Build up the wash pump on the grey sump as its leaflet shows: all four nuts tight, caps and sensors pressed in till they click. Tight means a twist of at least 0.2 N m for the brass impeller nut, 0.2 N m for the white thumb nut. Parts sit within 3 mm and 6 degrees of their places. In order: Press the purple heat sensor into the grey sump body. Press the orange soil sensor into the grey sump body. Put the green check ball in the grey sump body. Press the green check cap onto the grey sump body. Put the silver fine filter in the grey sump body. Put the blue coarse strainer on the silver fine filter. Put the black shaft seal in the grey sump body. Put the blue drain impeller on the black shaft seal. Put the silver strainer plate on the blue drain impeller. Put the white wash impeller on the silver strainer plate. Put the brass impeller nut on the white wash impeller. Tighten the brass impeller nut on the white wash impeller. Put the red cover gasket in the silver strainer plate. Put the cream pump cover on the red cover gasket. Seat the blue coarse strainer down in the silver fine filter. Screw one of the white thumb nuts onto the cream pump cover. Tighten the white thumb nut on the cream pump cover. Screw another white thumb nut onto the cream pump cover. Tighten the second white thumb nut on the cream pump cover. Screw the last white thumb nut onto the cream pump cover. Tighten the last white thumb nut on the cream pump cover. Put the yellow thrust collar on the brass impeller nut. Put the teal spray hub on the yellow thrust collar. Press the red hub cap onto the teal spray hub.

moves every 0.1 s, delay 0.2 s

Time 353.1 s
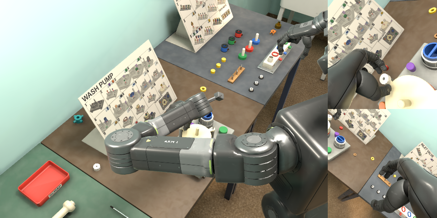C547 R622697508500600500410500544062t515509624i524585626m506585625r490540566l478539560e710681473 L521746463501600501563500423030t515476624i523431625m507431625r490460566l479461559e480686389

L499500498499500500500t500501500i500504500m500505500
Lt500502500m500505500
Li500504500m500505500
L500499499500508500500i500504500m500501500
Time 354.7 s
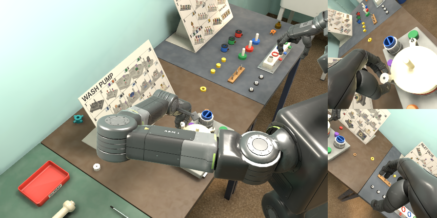C547 R622697508500600500410500544062t515509624i524585626m506585625r490540566l478539560e710681473 L521746463499600499440499420018t516472624i524439626m506440625r490460562l479460556e475666382

L499499500500542500500
L499499500500548500500t499489497m500507497r500499497l500499498e509514529
L499499500500552500500
L499499500500555500500e518506546
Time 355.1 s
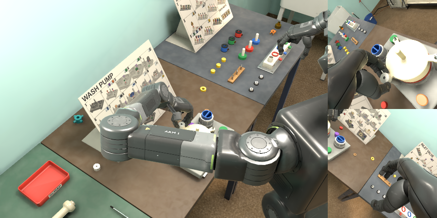C547 R622697508500600500410500544062t515509624i524585626m506585625r490540566l478539560e710681473 L521746463500600500408500461017t516472624i524439626m506440625r490459559l479460553e477671389

L499499500499557500500r500499499l500499499
L498499500499558501500
L498499500500557501500e526500543
L498499500500557501500t498490498r500499499
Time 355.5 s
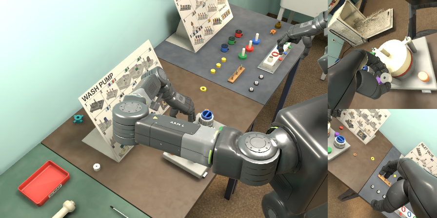C547 R622697508500600500410500544062t515509624i524585626m506585625r490540566l478539560e710681473 L521746463501600500407501536017t516472624i524438626m506440625r490458557l478459551e485674407

L498499500500557502500e526494536
L498499501500557502500
L498499501500557501500
L498499501500545501500e513493515
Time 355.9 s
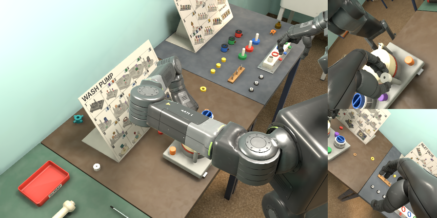C547 R622697508500600500410500544062t515509624i524585626m506585625r490540566l478539560e710681473 L521746463501600500460500592017t515471624i524438626m506439626r490457556l478458551e495672420

L499498502500525501500
L499499502
hold
hold
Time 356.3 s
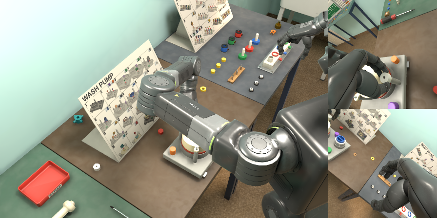C547 R622697508500600500410500544062t515509624i524585626m506585625r490540566l478539560e710681473 L521746463501600499510501600017t515471624i524438626m506439626r490457556l478458551e498670424

Lt500496499i499505499m500504499
L499499502501496501500t501500500i500500501m500501500
L499499501501477501500t500501500i500499500m500499500
L499499501501456501500t500502500i500499499m500499499e489506488
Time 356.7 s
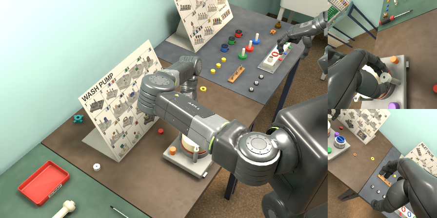C547 R622697508500600500410500544062t515509624i524585626m506585625r490540566l478539560e710681473 L521746463501600499509501600019t515471624i524436627m506437626r490457556l478458551e498670424

L499500500500443501500t500503500i499499499m500499499
L499499499500439500500t500504500i499498499m500499499
L499499498501441500500t500508500i499492499m500492499r500500503l501502502e474504465
L499499498501440500500t500505500i499492499r500501504l501502503
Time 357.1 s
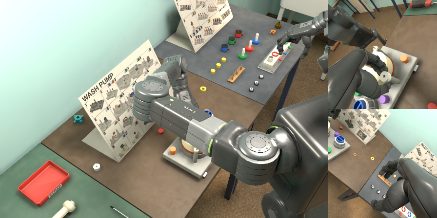C547 R622697508500600500410500544062t515509624i524585626m506585625r490540566l478539560e710681473 L521746464500600500442500581025t514474624i524433626m506435626r490457556l478458551e492673417

L499499499500440500500i500495499m500494499r500503504l500502506e474498457
L499499498500441499500i500499500m500499500r500502505l500501505
L499499498501441499500i500502500r500500504e478494451
L500499498501444499500r500500504
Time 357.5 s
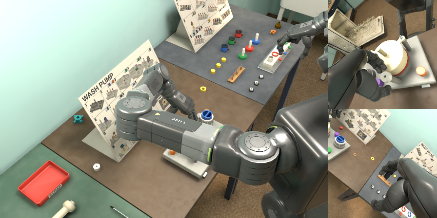C547 R622697508500600500410500544062t515509624i524585626m506585625r490540566l478539560e710681473 L521746464499600499401499511037t514479624i524426625m506427625r490460561l478461557e481673400

L501499498501463500500l501500502
L501499498r500500502
Ll500500501
L500500499500500500500
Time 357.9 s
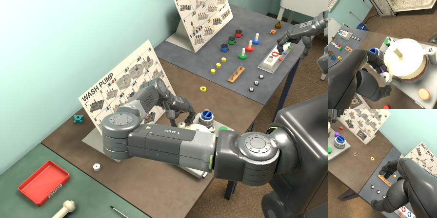C547 R622697508500600500410500544062t515509624i524585626m506585625r490540566l478539560e710681473 L521746463500600500409500459036t514479624i524428625m506428625r490460565l479461559e477671387

hold
Lt501498500i500502500m500503500
Lt501496500i500504500m500505500
Li500504500m500505500
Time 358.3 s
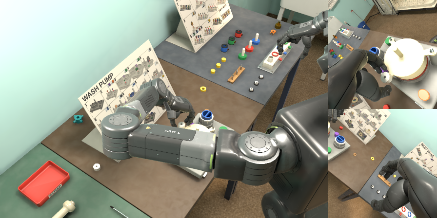C547 R622697508500600500410500544062t515509624i524585626m506585625r490540566l478539560e710681473 L520746463500600499409500458035t515478624i524429625m506428625r490460566l478461559e477671387

Lt500496500i500504500m500505500
Lt500497500i500504500m500505500
Lt500497500i500504500m500505500
Lt500497500i500504500m500505500
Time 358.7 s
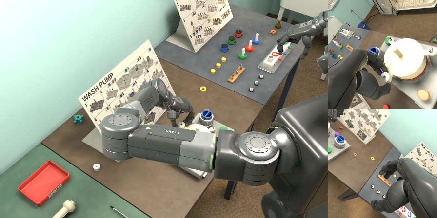C547 R622697508500600500410500544062t515509624i524585626m506585625r490540566l478539560e710681473 L520746463500600500409500459024t515474624i524434625m506435625r490460566l478461559e477671387

Lt500497500i500505500m500505500
Lt500496500i500499500m500503500
L500499499t501491498i499505499m500504498r500500499
L500499499t502480493i498510496m499509495r500500497l501500498
Lt502476491i498513496m499511494
Lr500500497l501499497
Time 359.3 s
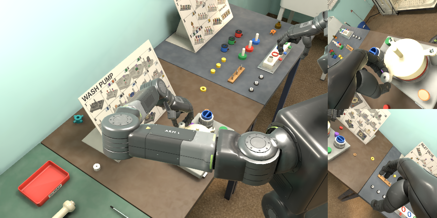C547 R622697508500600500410500544062t515509624i524585626m506585625r490540566l478539560e710681473 L520746463500600500409500459018t515471624i524436626m506439626r490460565l478461559e477671387

Lt503476492i498514496m500512495r500500497
Lt503476491l501500498
Lt503475491i498515495r500500497l500500498
hold
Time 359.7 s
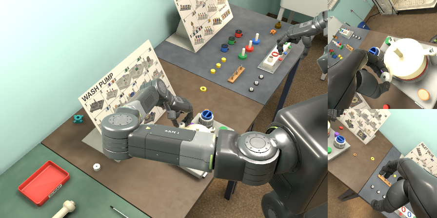C547 R622697508500600500410500544062t515509624i524585626m506585625r490540566l478539560e710681473 L520746463500600500409500459016t515470624i523437625m506440625r490460561l479460556e477671387

Lt503473490m499513494r500500497l500500498
Ll500499498
Lt503472489r499499498l500499498
L501498498
hold
Li498515494r500499499l500499499
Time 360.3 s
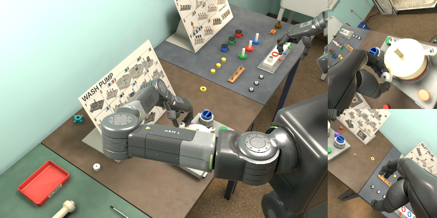C547 R622697508500600500410500544062t515509624i524585626m506585625r490540566l478539560e710681473 L520746464500600500409500459016t515470624i524437625m507441625r490459557l479459552e477671387

hold
hold
L501498498500506500500t504472489r500498499
L501498497500512500500
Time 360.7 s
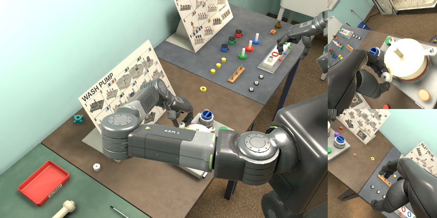C547 R622697508500600500410500544062t515509624i524585626m506585625r490540566l478539560e710681473 L521746463500600500409500459016t515470624i524438625m507441625r490458556l478458551e477671387

L501498497500515500500
L501498497500515500500
L501498497500515500500e504500513
L501498497500515500500
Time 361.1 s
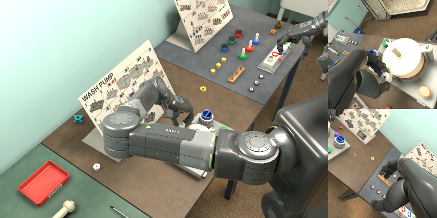C547 R622697508500600500410500544062t515509624i524585626m506585625r490540566l478539560e710681473 L521746463500600500404500473016t515470624i524438625m507440625r490457556l478458551e478672390

L500498497499515500500
L500498498499515500500
L500499498500510500500
L500498497500504500500
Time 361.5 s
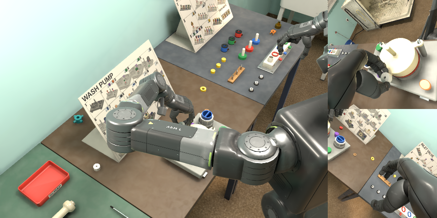C547 R622697508500600500410500544062t515509624i524585626m506585625r490540566l478539560e710681473 L521746463500600500400500493016t514470624i524438625m507440625r490457556l478458551e479673395

hold
hold
L500499497500506500500t506472489
L500499497500512500500
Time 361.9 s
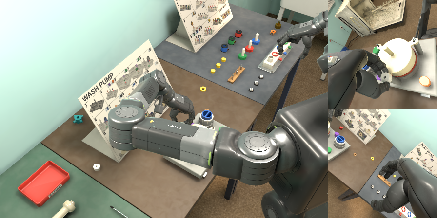C547 R622697508500600500410500544062t515509624i524585626m506585625r490540566l478539560e710681473 L521746463500600500400500499016t515470624i524438625m507440625r490457556l478458551e480673396

L499499497499515500500
L499498497499515500500
L499498497500515501500e506498514
L499499497500515501500
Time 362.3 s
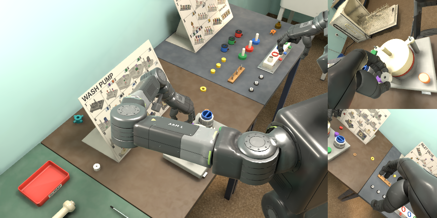C547 R622697508500600500410500544062t515509624i524585626m506585625r490540566l478539560e710681473 L521746464500600500401500514016t516470624i525438625m507441625r490457556l478458551e481674400

L499499497500515500500
L499499497499514500500
L498499497499510500500
hold
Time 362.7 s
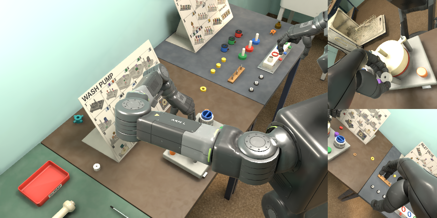C547 R622697508500600500410500544062t515509624i524585626m506585625r490540566l478539560e710681473 L521746464500600501406500534016t516470624i525437625m507441625r490457556l478458551e484674405

hold
hold
L498498497500506501500
L498499497500512501500
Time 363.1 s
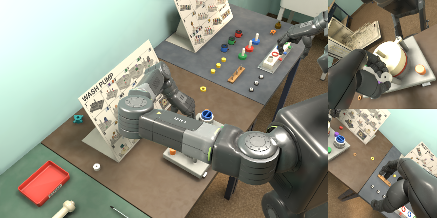C547 R622697508500600500410500544062t515509624i524585626m506585625r490540566l478539560e710681473 L521746464501600500408501540016t517470624i525437625m507441625r490457556l478458551e484674406

L498499497500514500500
L498499497500514500500e506497510
L498499498500509500500
L498498498499504501500
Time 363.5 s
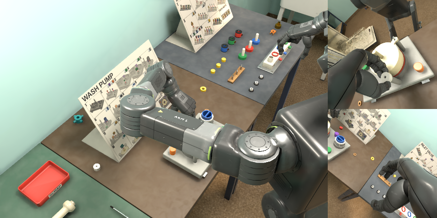C547 R622697508500600500410500544062t515509624i524585626m506585625r490540566l478539560e710681473 L521746463501600500415500553016t517470624i525437625m507441625r490457556l478458551e486674409

Lt502472489
hold
L497499497500501500500
L497499497500506500500
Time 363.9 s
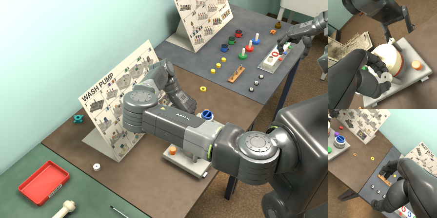C547 R622697508500600500410500544062t515509624i524585626m506585625r490540566l478539560e710681473 L521746463500600500419500558016t516470624i525437625m507441625r490457556l478458551e487673411

L497499498500511500500
L498499498500514501500
L498498498500514501500
L497498498500509501500
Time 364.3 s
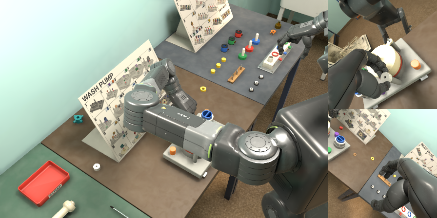C547 R622697508500600500410500544062t515509624i524585626m506585625r490540566l478539560e710681473 L521746463501600500425501566016t515470624i525437625m507441625r490457556l478458551e489674413

L497499498500504500500
hold
hold
L497498498500506501500
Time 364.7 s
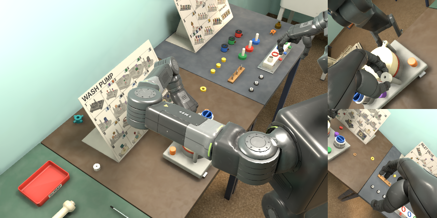C547 R622697508500600500410500544062t515509624i524585626m506585625r490540566l478539560e710681473 L521746463501600500433501574016t515470624i525438625m507441625r490457556l478458551e490674414

L497498498500512501500
L497499499500515501500
L497499499500514501500e507496509
L497498499500509501500
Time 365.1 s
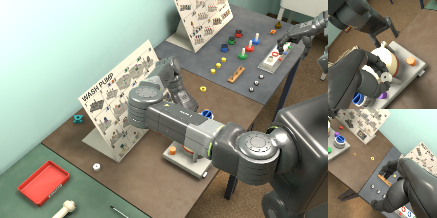C547 R622697508500600500410500544062t515509624i524585626m506585625r490540566l478539560e710681473 L521746463501600500441501580016t515470624i525438625m507440625r490457556l478458551e491674416

hold
hold
hold
L497499499501506500500
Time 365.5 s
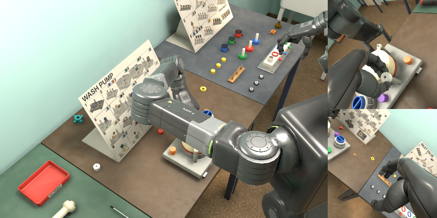C547 R622697508500600500410500544062t515509624i524585626m506585625r490540566l478539560e710681473 L521746463500600499450501586016t515470624i525437625m507440625r490457556l478458551e493673418

L498499499501511500500
L498498499500514501500
L498498499500514501500t504472489i496516495
L498499499500510501500
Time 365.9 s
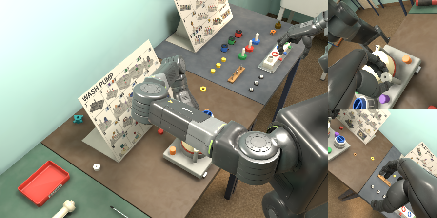C547 R622697508500600500410500544062t515509624i524585626m506585625r490540566l478539560e710681473 L521746463501600500458500591016t516470624i525437625m507441625r490457556l478458551e494673419

hold
hold
Lt503478492i499513495m499510495
L497499498501497500500t501493498i500504499m500504499
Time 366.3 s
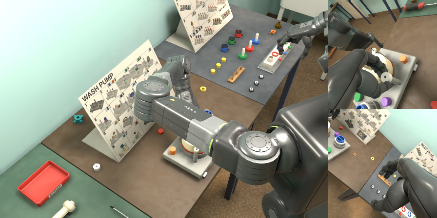C547 R622697508500600500410500544062t515509624i524585626m506585625r490540566l478539560e710681473 L521746463500600499469501595016t516470624i523437626m507441625r490457556l478458551e495673420

L497499498501477500500t500501500i500499500m500499500e490499488
L497499498501455500500t500501500
L497499499500443500500t501501500i499498500m500498500e477502469
L498499499500440500500t501501500i499497500m500498500
